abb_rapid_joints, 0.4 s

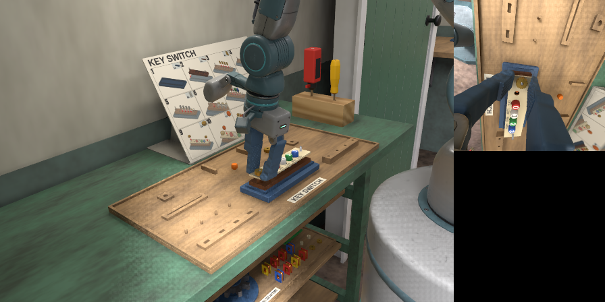R joints -20 28 133 -4 9 97, 436 142 70, 17 5 -98, 94 28 17, 29. Torso joints 219. Camera -243 485 442, 85 -35 -40, -41 -91 -6
MoveAbsJ [-19.7,27.7,133.1,-4.4,9.2,97.2], vmax, fine, tool0;
g_MoveTo 29.0;
Set_torso [219.2];

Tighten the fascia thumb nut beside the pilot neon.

MoveAbsJ [-17.5,28.0,132.4,22.6,11.6,39.0], vmax, fine, tool0;
